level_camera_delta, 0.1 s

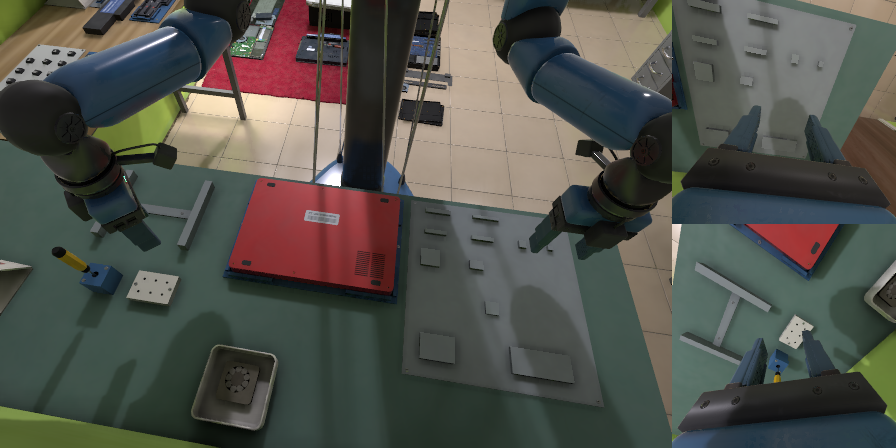R -297 485 281, 0 100 0, 54 0 -84, 50. L 368 497 262, 0 100 0, 99 -1 -16, 63. Base. Camera 633, 1 86 52, 100 -2 0

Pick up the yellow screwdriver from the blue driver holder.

R451485488500517500500 L500500500 B500500500
